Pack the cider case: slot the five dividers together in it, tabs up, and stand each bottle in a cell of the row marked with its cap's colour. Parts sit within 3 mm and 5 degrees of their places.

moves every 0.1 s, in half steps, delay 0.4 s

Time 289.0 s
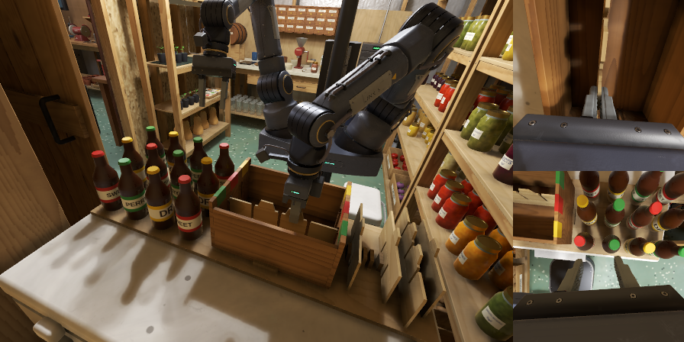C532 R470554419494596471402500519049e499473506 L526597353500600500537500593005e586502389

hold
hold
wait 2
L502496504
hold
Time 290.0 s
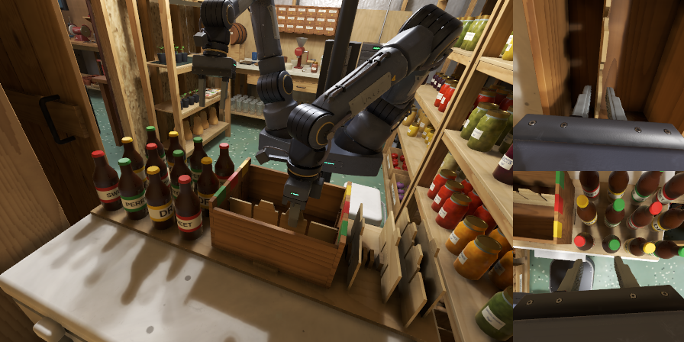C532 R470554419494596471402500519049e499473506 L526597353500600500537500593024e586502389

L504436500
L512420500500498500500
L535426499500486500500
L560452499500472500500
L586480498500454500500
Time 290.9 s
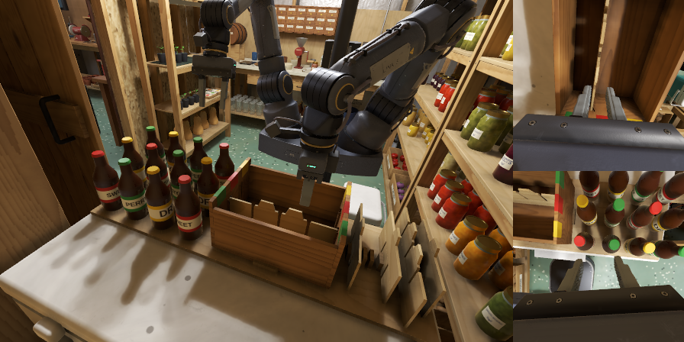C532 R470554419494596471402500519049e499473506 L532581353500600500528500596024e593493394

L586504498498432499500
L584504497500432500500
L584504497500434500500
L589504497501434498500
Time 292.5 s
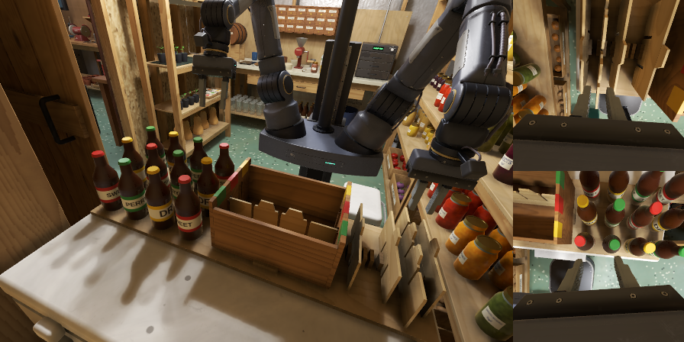C532 R471554419494596471402500519049e499473506 L595584351501600500407501536024e621479409

hold
L499498502
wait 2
L498506495
L494516485
L489532478
L490546476
L494552485498500499500
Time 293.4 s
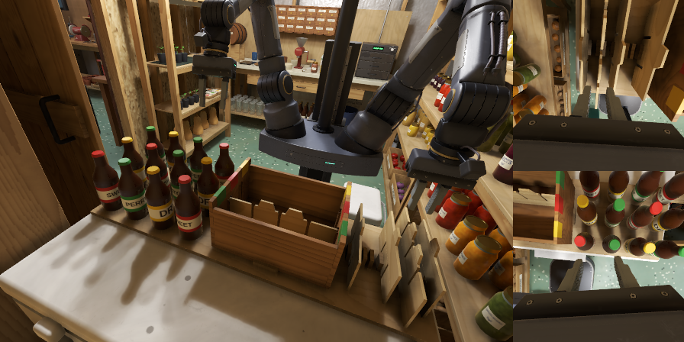C532 R471554419494596471402500519049e499473506 L594583351501600500407501536024e621479409

L498552495
L500540500
L502528501
L501512503
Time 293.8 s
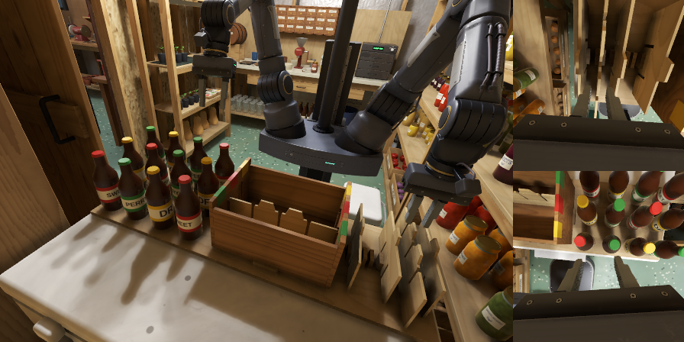C532 R470554419494596471402500519049e499473506 L592591346501600500407501536024e617483403

hold
L501498503
L502498501500500500477
hold
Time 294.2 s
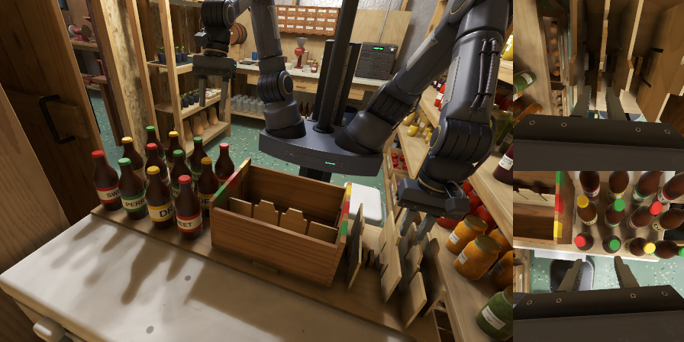C532 R471554419494596471402500519049e499473506 L592599346501600499407502536024e615486399

hold
L501500503
hold
hold
hold
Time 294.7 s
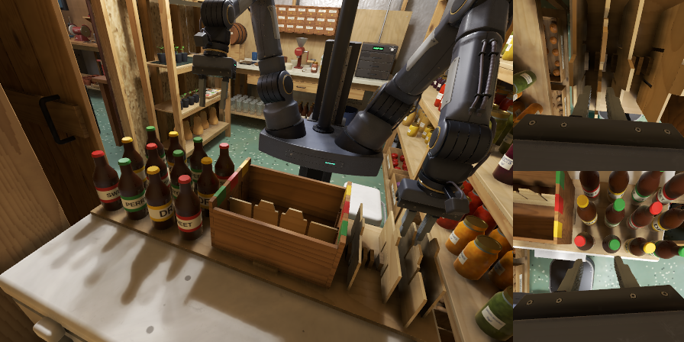C532 R471554419494596471402500519049e499473506 L592599346501600499407502536018e615486398

hold
L501482503
L502460501
L500422500
L502392501
L500366500
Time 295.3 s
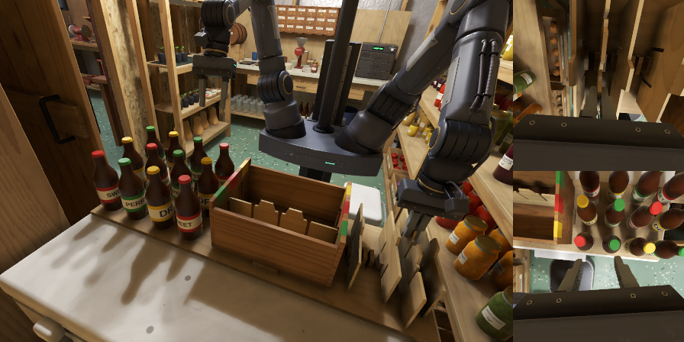C532 R471554419494596471402500519049e499473506 L592599346501600499407501536005e615486398

L498362503
L487376507500502500500
L473400512500510500500
L446438522500530500500
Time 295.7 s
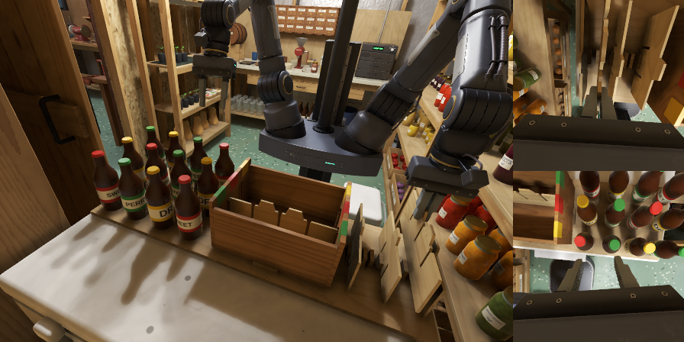C532 R471554419494596471402500519049e499473506 L592582346501600499407502536005e618481405

L422470532500552500500
L413494536501566498500
L412502538502572501500
L418504536502572501500
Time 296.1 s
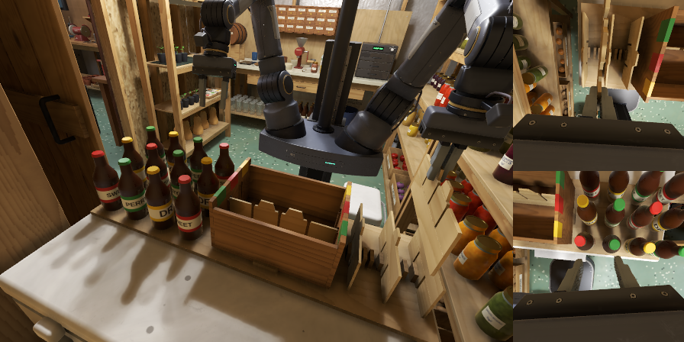C532 R471554419494596471402500519049e499473506 L588558348501600499409501541005e622477414

L421504534502572501500
L424504533500572500500
L422504532501572503500
L419504534501572503500
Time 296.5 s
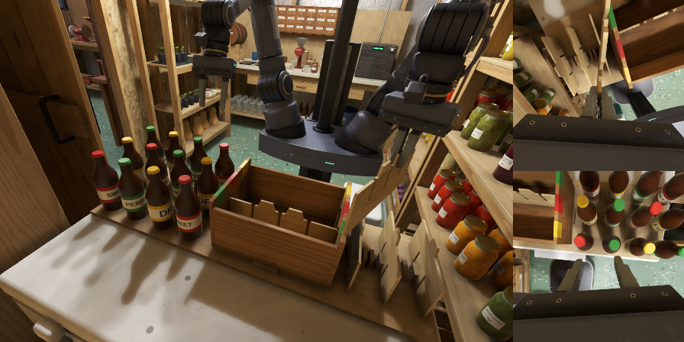C532 R470554419494596471402500519049e499473506 L571557354501600499437501577005e618477414

L418504536501570503500
L415504537499568502500
L412504538499562502500
L430504530500544500500
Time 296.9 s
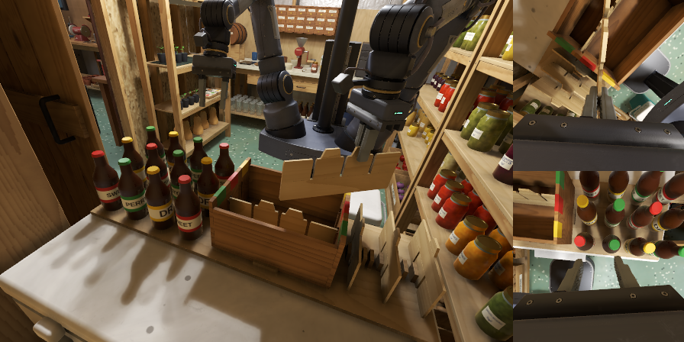C532 R470554419494596471402500519049e499473506 L554558361500600500483500599005e612478411

L453502522500526500500
L478500511500512500500
hold
hold
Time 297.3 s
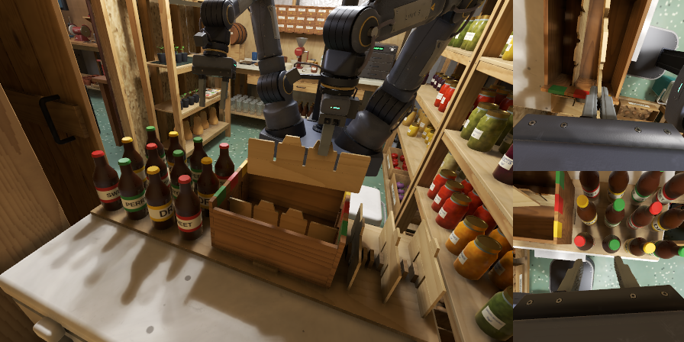C532 R470554419494596471402500519049e499473506 L537559368500600500529500596005e604481407

L503498502
hold
hold
L503498502
hold
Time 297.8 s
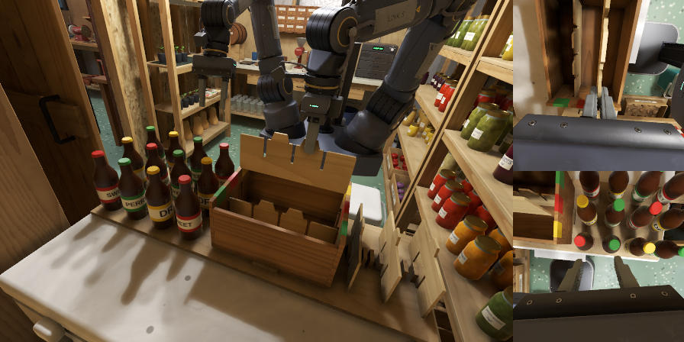C532 R470554419494596471402500519049e499473506 L532560369500600500537500593005e599483405

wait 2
L503506502
L506516501499500502500
L504524500
L503530502
L502546501
L502560501
